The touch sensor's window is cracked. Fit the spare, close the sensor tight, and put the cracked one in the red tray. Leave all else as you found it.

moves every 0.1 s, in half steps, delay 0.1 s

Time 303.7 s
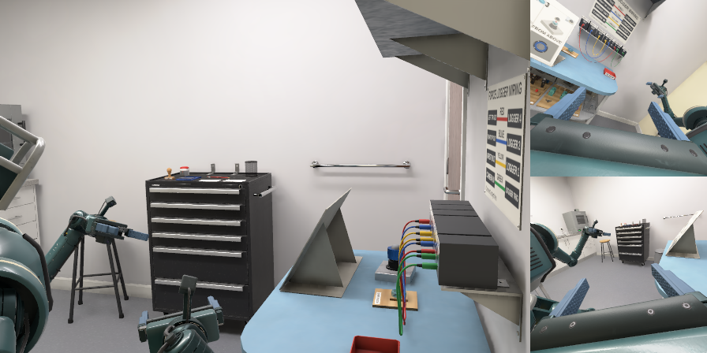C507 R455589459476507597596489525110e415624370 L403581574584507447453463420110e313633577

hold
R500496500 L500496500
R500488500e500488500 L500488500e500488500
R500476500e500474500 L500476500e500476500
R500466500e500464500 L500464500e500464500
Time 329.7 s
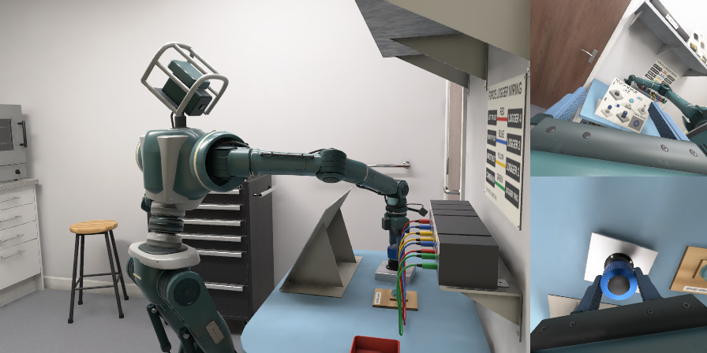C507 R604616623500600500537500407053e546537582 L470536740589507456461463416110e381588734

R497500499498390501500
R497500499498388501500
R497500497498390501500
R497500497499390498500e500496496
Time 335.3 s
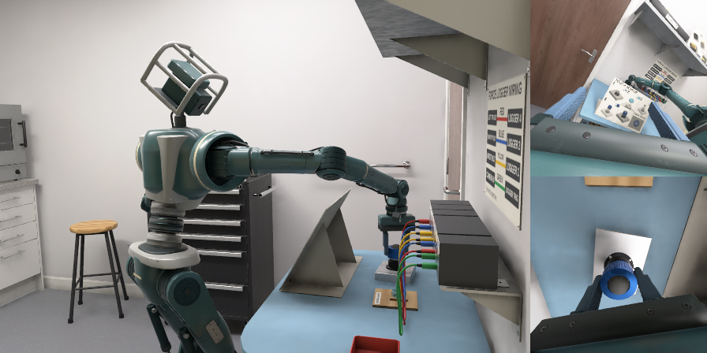C507 R604616622500600500401500486054e546535583 L470536740589507456461463416110e381588734

R498500501500390500500
R498500501500388500500
R498500501500388500500
R498500501500390500500
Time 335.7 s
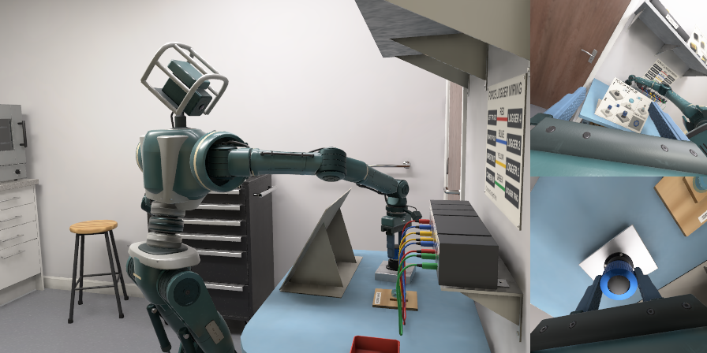C507 R604616622500600500442500419054e546536582 L470536740589507456461463416110e381588734

R497500499500390500500
R497500499500390500500
R497500499500390500500e498498496
R497500499500390500500
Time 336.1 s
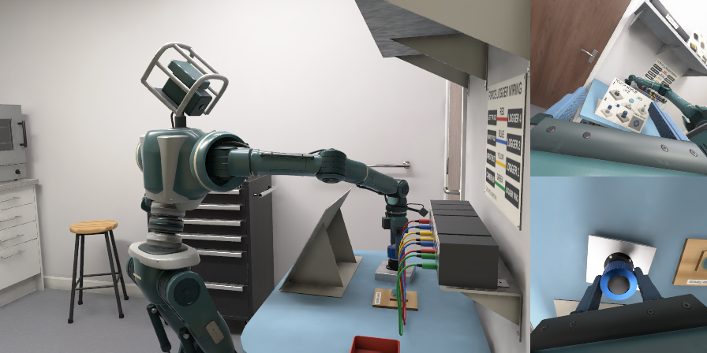C507 R604616623500600500518500402054e546537582 L470536740589507456461463416110e381588734

R497500499500390500500
R497500499500388500500
R497500499500390500500
R497500497500390500500
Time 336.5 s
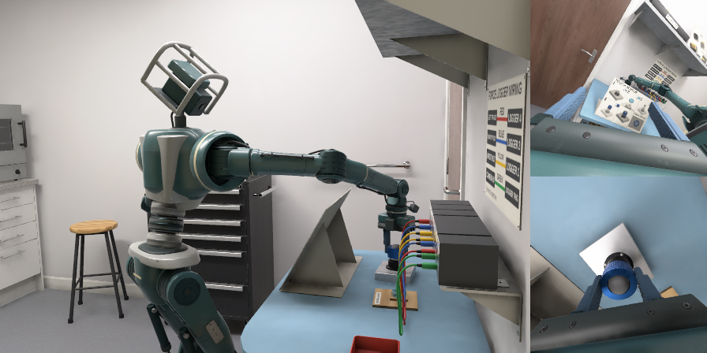C507 R604616623500600500583500445054e546538582 L470536740589507456461463416110e381588734

R497500497500390500500
R497500497500392500500
R499500498499390498500
R499500498499390498500e502496499
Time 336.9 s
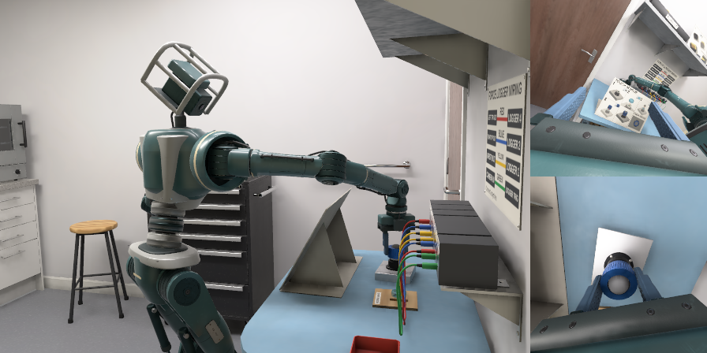C507 R604616623500600500598500521054e545539581 L470536740589507456461463416110e381588734

R499500498500390500500
R499500498500390500500
R499500498499390498500
R499500498500390500500
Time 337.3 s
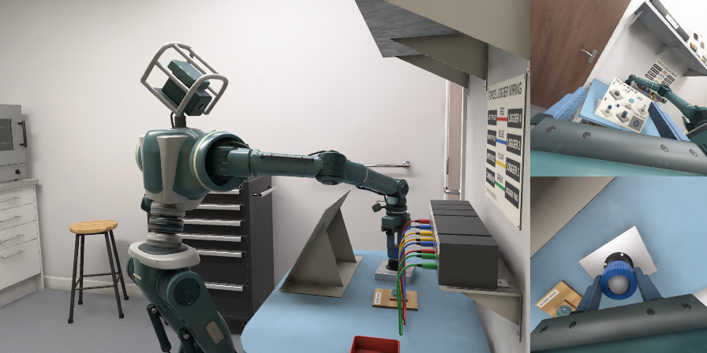C507 R604616623500600500552500585054e545539581 L470536740589507456461463416110e381588734

R499500498500398500500
R500500500500432500500
R500500500
hold
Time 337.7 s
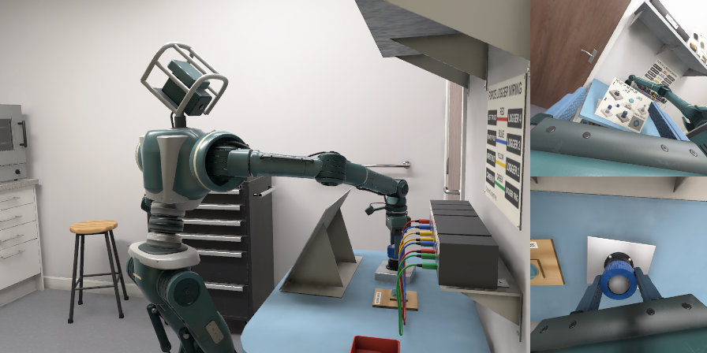C507 R604616623500600500506500600054e545539581 L470536740589507456461463416110e381588734

hold
R500500500500500500511
hold
hold
hold
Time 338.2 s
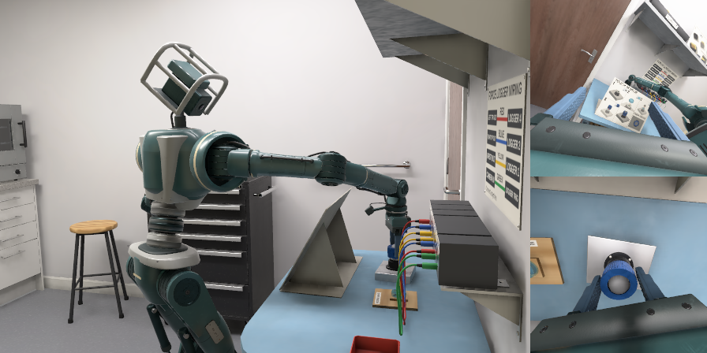C507 R604616623500600500505500600065e545539581 L470536740589507456461463416110e381588734

R500500500500524500500
R500500500500568500500
R500500500500598500500
R500500500500610500500e497492499
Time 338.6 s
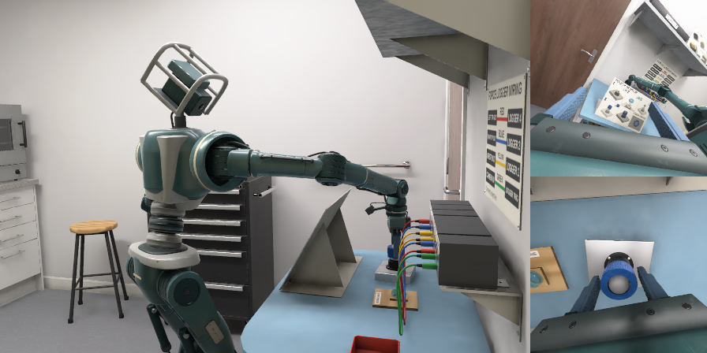C507 R604616623500600500545500589065e545539581 L470536740589507456461463416110e381588734

R500500500502610499500
R500500500500608500500
R500500500500610500500
R500500500500610500500
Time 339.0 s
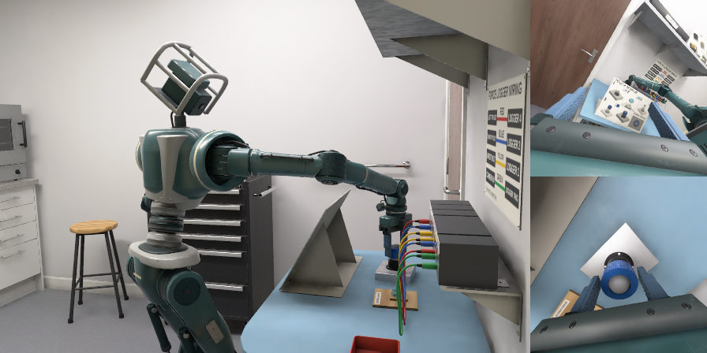C507 R604616623500600500596500530065e545538581 L470536740589507456461463416110e380588734

R502498499500610500500
R502498499500610500500e498492501
R500500500500612500500
R500500500500610500500
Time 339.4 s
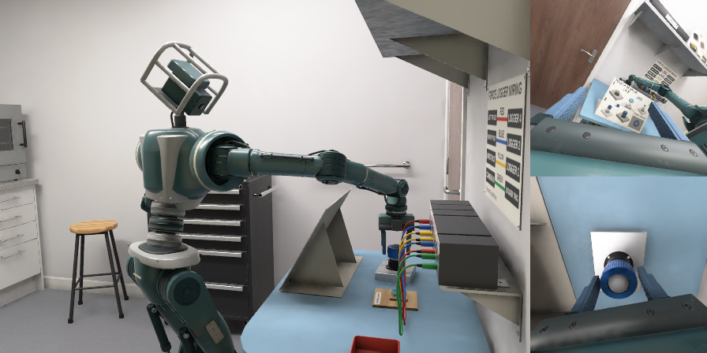C507 R604616623500600500592500461065e546537581 L470536740589507456461463416110e380588734

R500500500500610500500
R500500500500610500500
R500500500500612500500
R500500500500610500500e498490501
